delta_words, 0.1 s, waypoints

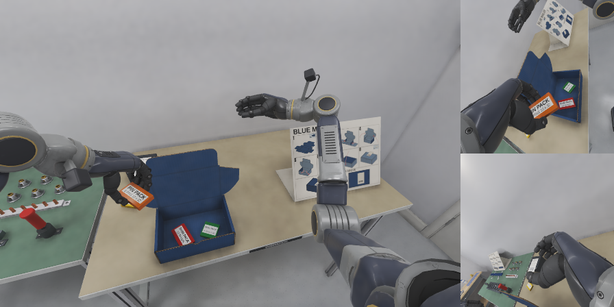R 39 269 553, -95 21 -25, -25 0 97, 45, tips 15 17 125, 21 77 125, 4 77 125, -12 77 122, -27 80 109. L -226 358 298, 0 100 0, -58 0 -81, 37, tips 15 -20 124, 21 -72 126, 5 -72 125, -13 -71 122, -28 -69 109. Base. Camera 1512, 0 62 78, 100 0 0

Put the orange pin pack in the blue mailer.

R down 30 tipaway 0 open 1t500499499i500500500m500499500l500500500 L right 1 down 29 away 1 tipaway 0 close 15t499485497i500506499m499506499r501504499l500500500 B500500500
